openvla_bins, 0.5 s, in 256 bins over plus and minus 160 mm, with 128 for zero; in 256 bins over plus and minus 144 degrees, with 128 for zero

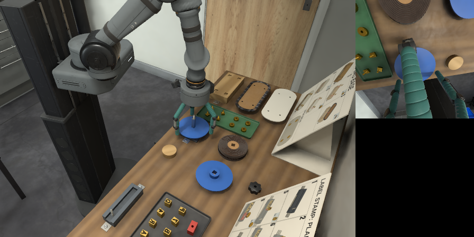R 60 33 1031, 0 74 67, 3 67 -74, 128. Base. Camera 746, -1 -74 -67

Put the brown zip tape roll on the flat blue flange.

178 131 85 128 121 122 247 128 128 128
